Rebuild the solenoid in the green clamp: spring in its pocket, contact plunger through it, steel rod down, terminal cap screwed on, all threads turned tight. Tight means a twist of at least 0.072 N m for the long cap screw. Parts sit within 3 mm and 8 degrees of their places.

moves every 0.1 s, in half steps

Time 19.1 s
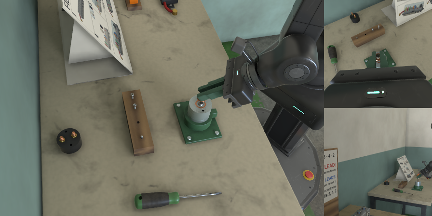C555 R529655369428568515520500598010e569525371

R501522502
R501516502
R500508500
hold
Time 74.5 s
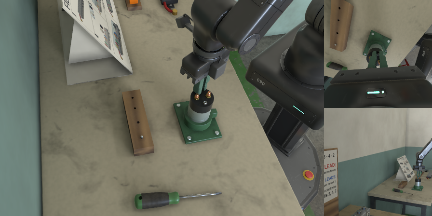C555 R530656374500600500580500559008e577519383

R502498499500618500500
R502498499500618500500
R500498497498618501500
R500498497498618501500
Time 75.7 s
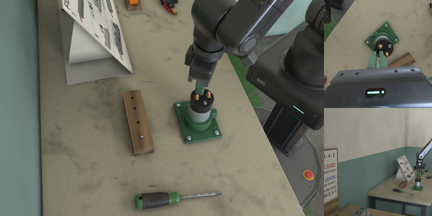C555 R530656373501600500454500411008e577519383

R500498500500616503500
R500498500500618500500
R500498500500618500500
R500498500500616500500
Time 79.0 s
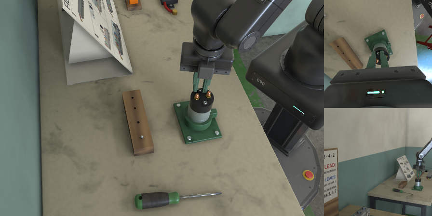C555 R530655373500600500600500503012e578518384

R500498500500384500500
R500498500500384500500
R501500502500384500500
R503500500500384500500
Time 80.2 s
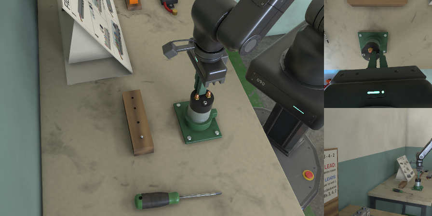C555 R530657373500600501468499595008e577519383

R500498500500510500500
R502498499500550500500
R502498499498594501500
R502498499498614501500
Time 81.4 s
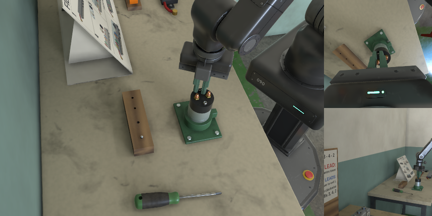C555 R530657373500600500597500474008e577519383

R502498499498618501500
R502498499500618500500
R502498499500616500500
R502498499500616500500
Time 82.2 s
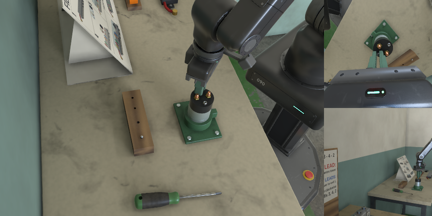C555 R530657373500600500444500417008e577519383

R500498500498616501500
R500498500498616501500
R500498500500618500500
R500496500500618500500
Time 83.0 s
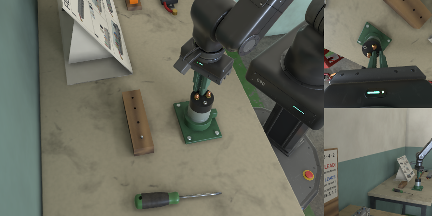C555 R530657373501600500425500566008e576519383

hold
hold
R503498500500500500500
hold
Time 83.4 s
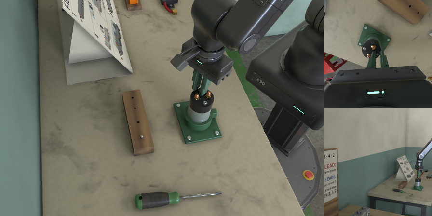C555 R530656373500600500428500570012e577519383

hold
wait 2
R501496502500450500500
R501492502500400500500
R500492500500384500500
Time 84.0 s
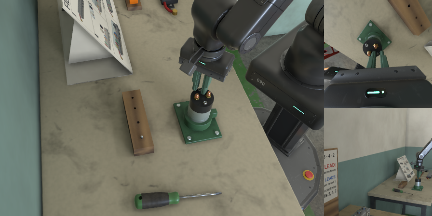C555 R530656373500600500408500539012e578518384

R502496499500384500500
R502500499500384500500
R501500502500384500500
R501500502500384500500
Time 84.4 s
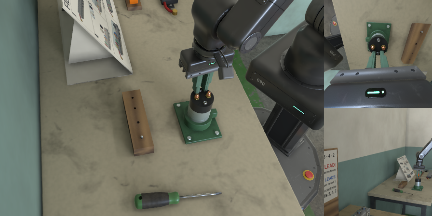C555 R530655373500600500412500453012e578518384

R501500502500382500500
R502498499500382500500
R502498499500384500500
R500500500500384500500
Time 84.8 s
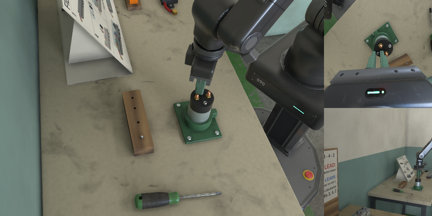C555 R530655373500600500481500402012e578518384

R501500502500384500500
R501498502500382500500
R503498500500382500500
R502500499500384500500
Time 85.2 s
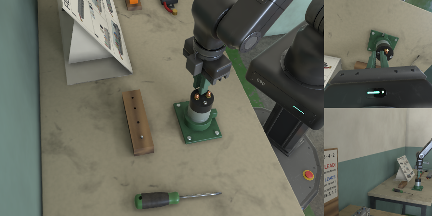C555 R530655373500600500565500424012e578518384

R500500500500384500500
R501500502500384500500
R501498502500384500500
R501498502500382500500
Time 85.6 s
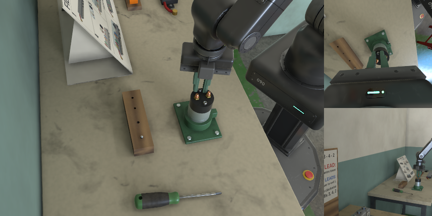C555 R530655373500600500600500502012e578518384

R500500500500382500500
R503500500500384500500
R503500500500384500500
R503498500500382500500
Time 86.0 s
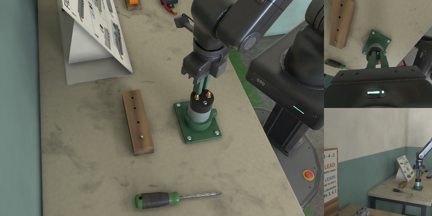C555 R530655373501600500561499579012e578518384

R500500500500382500500
R500504500498384501500
R500506500498392501488
R501504502500432500500
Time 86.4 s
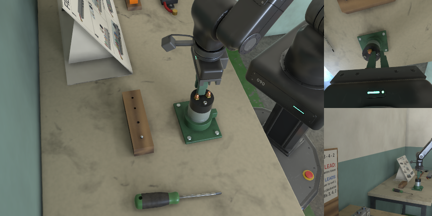C555 R530656373500600500479500598012e577519383

hold
hold
hold
hold
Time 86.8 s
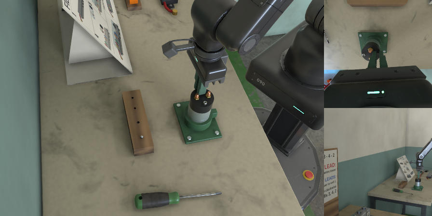C555 R530656373500600500469500595008e577519383

R502498499500508500500
R502498499500546500500
R503498500500586500500
R503498500500604500500
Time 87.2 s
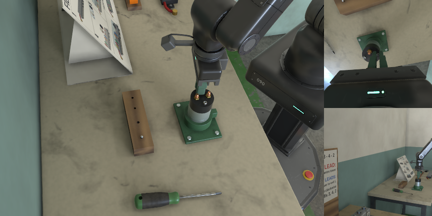C555 R530656373500600500503500600008e577519383

R502498499500608500500
R502498499500608500500
R502498499500608500500
R502498499500608500500
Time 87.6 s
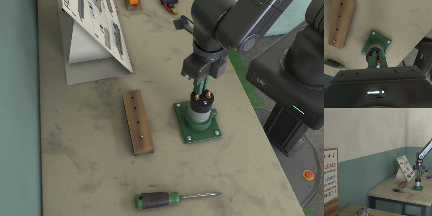C555 R530656374500600500575500566008e577519383

R502498499500608500500
R502498499500608500500
R502498499500608500500
R502498499500608500500
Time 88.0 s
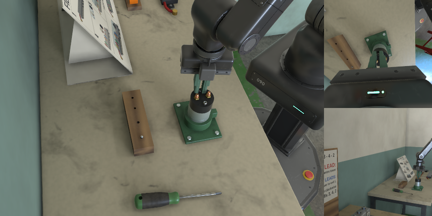C555 R530656374500600500599500489008e577519383

R502498499500608500500
R502498499500608500500
R502498499500608500500
R500498500500608500500
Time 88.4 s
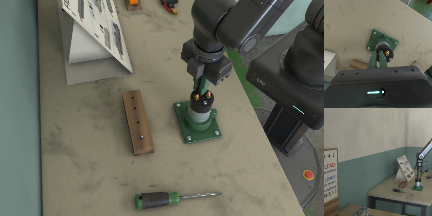C555 R530656373500600500560500420008e577519383

R500498500500608500500
R502498499498608501500
R503498500498608501500
R503498500500610500500
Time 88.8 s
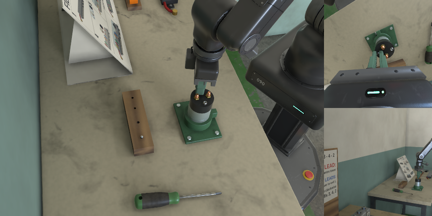C555 R530656373500600500482500402008e577519383

R502498499500610500500
R502498499500608500500
R500498500498608501500
R500498500498608501500
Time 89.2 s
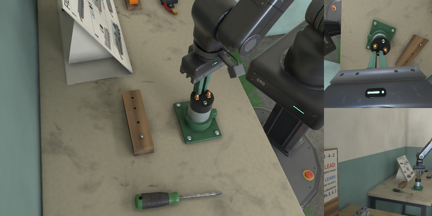C555 R530656373500600500415500447008e577519383

R500500500500600500510
R502500499500562500504
R502500499500522500500
hold
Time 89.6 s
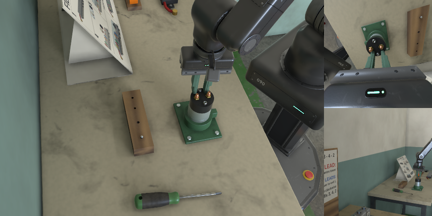C555 R530656373500600500400500492018e577519383

R501498502
hold
hold
hold
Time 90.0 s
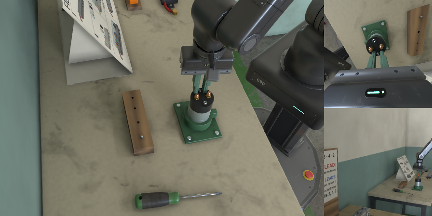C555 R530656373500600500400500492012e577519383

R500492500500472503500
R500486500500440503500
R502484499500416503500
R500484500498400504500
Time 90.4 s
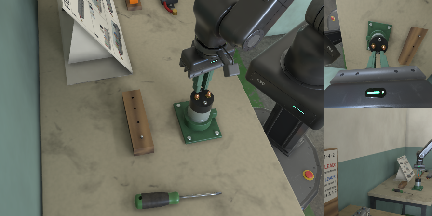C555 R530654373498600499416498446012e579518385

R500482500499394506500
R502484499500394507500
R502484496502392506500
R501486494504392505500
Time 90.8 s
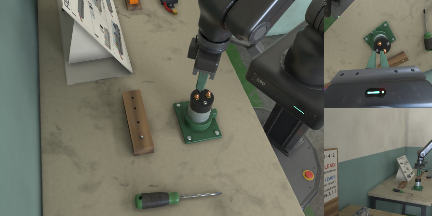C555 R530650373495600497483496402012e584516387

R501488492504394505500
R503490488504394505500
R505492486504392505500
R505496486505392506500
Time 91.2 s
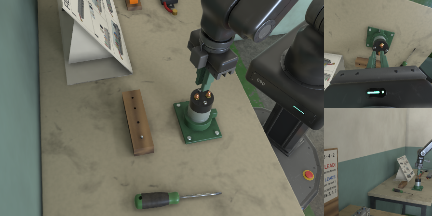C555 R530648370494600496560500420012e586515388

R505498486506394505500
R505498486505394504500
R505500486505394504500
R505500486506394505500
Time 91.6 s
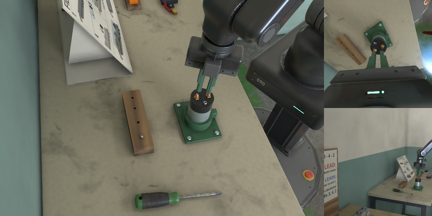C555 R531648367495600495598504479012e586515387

R505500486506392505500
R505502486507392502500
R506506488507394502500
R504508489507394502500
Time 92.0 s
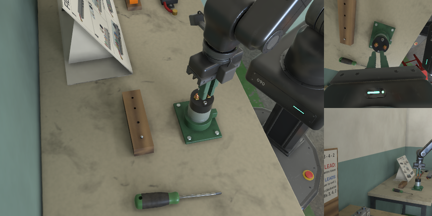C555 R532649364496600497576506565012e586516385

R505510494506392501500
R503512498506392498500
R502514499506394498500
R502516499504396499500
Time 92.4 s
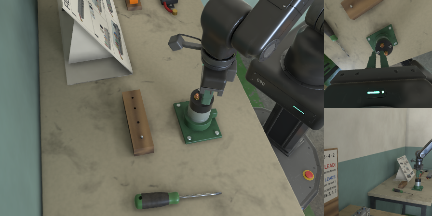C555 R532652363498600499514501599012e583517382

R503514500503406498500
R501514502503422498500
R501512502502454499500
R501510502500484500488
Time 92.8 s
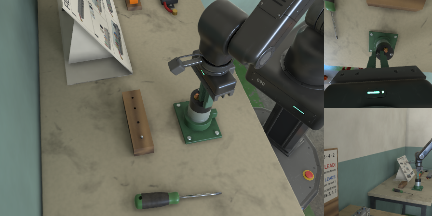C555 R532655363500600501458500591012e580519379

R501506502
hold
hold
hold
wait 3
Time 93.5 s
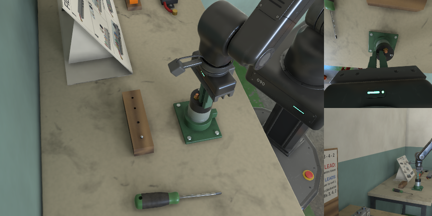C555 R532656363500600500458500591008e579519379

R501498502500550500500
R501498502500598500500
R503498500500614500500
R502498499500616500500
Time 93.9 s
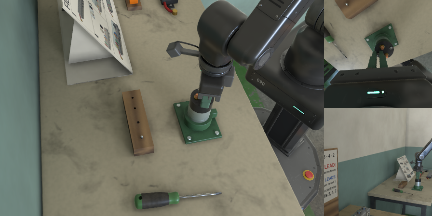C555 R532656363500600500526500596008e579519379

R502498499500618500500
R502498499500618500500
R502498499500616500500
R502498499500616500500
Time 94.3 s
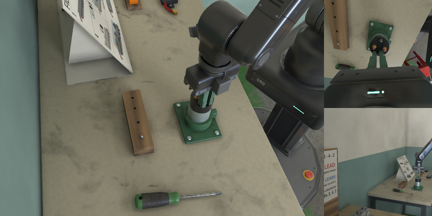C555 R532656363500600500592500540008e579519379

R502498499500618500500
R502498499500618500500
R502498499500616500500
R502498499500616500500
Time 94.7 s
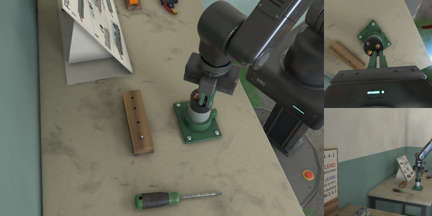C555 R532656363501600500589500453008e579519379

R500498500498616501500
R500498500498616501500
R500498500500618500500
R500498500500618500500
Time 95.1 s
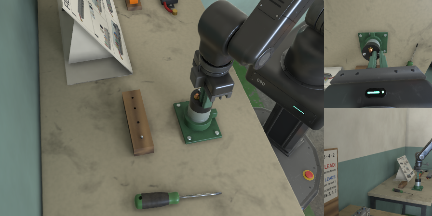C555 R532656363500600500519500402008e579519379

R500498500500616500500
R500498500500616500500
R500498500500618500500
R500498500501618502500
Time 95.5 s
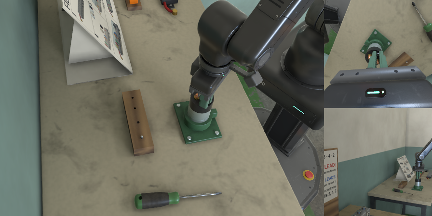C555 R532656363500600500435500424008e579519379

R500498500501616502500
R500498500498616501500
R500498500498616501500
R500498500500616500500
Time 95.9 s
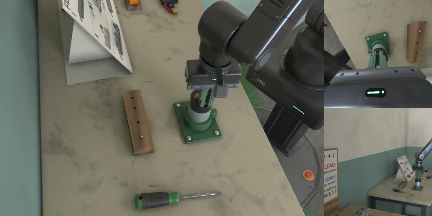C555 R532656363500600500400500502008e579519379

R500498500500618500500
R500498500500610500510
R501498502501568502504
hold
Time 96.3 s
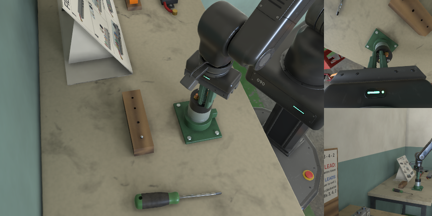C555 R532656363500600501421500561010e579519379

hold
hold
R501500502500500500500
hold
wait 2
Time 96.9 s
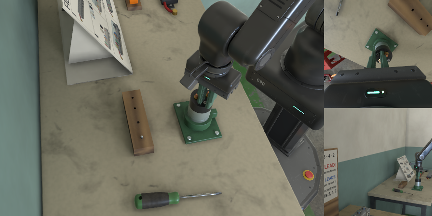C555 R532656363500600501421500561012e579519379

R500496500500450500500
R500494500500400500500
R503494500500384500500
R503496500500384500500
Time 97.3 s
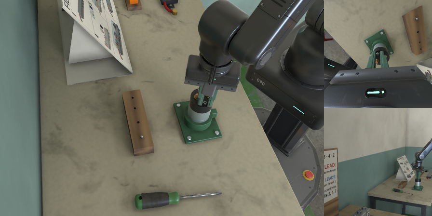C555 R532655363500600501400500506012e580519379

R501500502499384498500
R500500500499384498500
R500500500500384500500
R503498500500382500500
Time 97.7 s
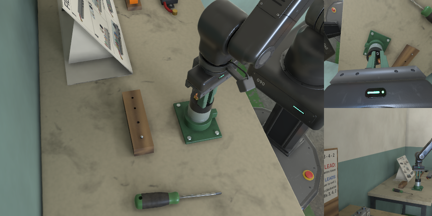C555 R532655363500600500432500427012e579519379

R503500500500382500500
R501500502500384500500
R501500502500384500500
R500498500500384500500
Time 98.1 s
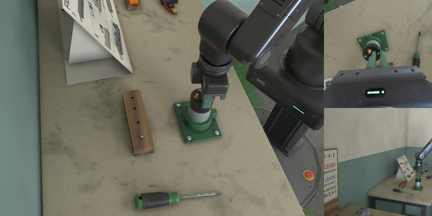C555 R532655363500600500515500401012e579519379

R500498500500382500500
R501498502500382500500
R501500502500384500500
R501500502500384500500
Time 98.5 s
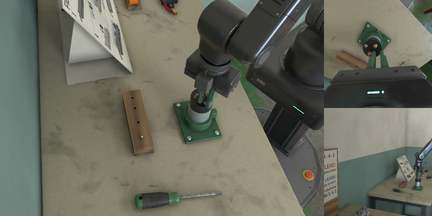C555 R532655363500600500586500449012e579519379

R503500500500384500500
R503498500500382500500
R500498500500382500500
R500500500500384500500
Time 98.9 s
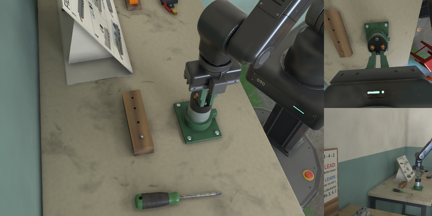C555 R532655363501600500593499536012e579519379

R501500502500384500500
R501498502498382501500
R501498502498382501500
R501500502500384500500
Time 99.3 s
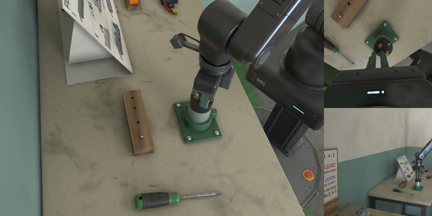C555 R532655363500600500531500595012e579519379

R502502499500384500500
R502504499500392500488
R501504502500432500500
hold
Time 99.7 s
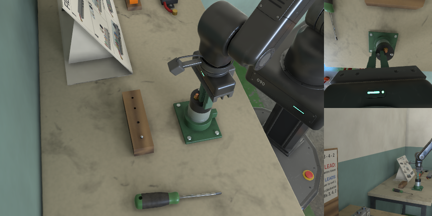C555 R532656363500600501459500591012e579519379

hold
hold
hold
R500498500500508500500
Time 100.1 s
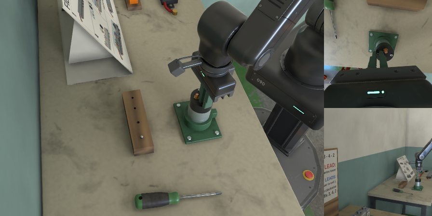C555 R532656363500600500458500591008e579519379

R500498500500550500500
R500498500498594501500
R500498500500612500500
R500498500500616500500
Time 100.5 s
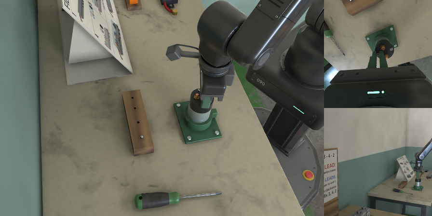C555 R532656363501600500516500599008e578519379

R500498500501616502500
R502498499501616502500
R502498499500616500500
R502498499500618500500
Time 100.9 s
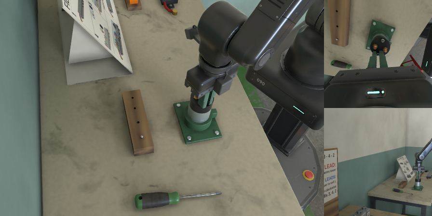C555 R532656363500600500587499550008e579519379

R500498500500618500500
R500498500498616501500
R500498500498616501500
R500498500500616500500
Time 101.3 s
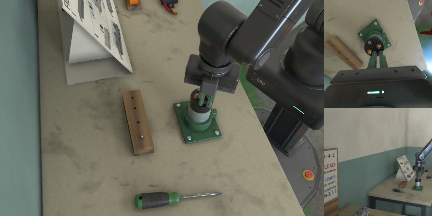C555 R532656363500600500593500464008e579519379

R500498500500618500500
R500498500500618500500
R500498500500616500500
R500498500500616500500
